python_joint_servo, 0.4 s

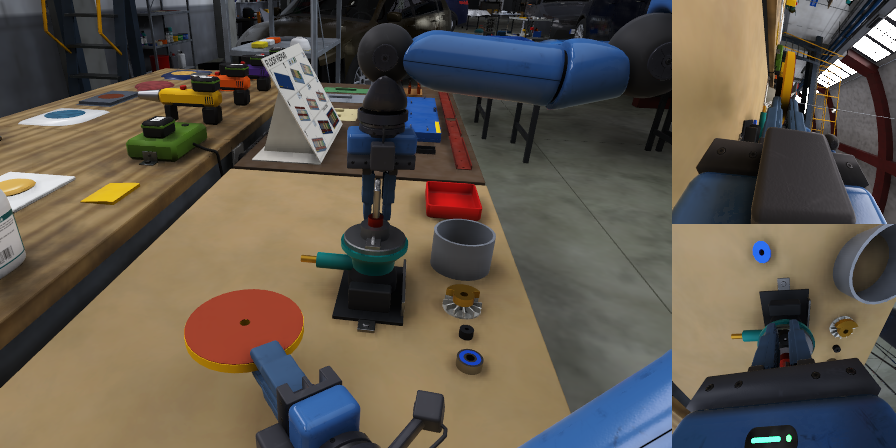R joints -15 16 79 0 -95 -97, 523 -98 121, 0 0 -100, -93 -37 0, 18. L joints 29 9 39 107 -72 -45, 523 230 95, 80 -59 0, 0 0 100, 10. Torso joints 845. Base. Camera 336 523 416, 34 -83 -44, -92 -39 1
right.servo_j([-0.261, 0.288, 1.377, 0.000, -1.662, -1.689])
right.gripper.move(0.018)
left.servo_j([0.508, 0.152, 0.679, 1.870, -1.261, -0.786])
left.gripper.move(0.010)
torso.move(0.845)
base.move(0.000, 0.000, 0.000)

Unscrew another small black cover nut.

right.servo_j([-0.266, 0.305, 1.351, 0.001, -1.655, -2.273])
right.gripper.move(0.033)
left.servo_j([0.508, 0.152, 0.679, 1.872, -1.263, -0.787])
left.gripper.move(0.000)
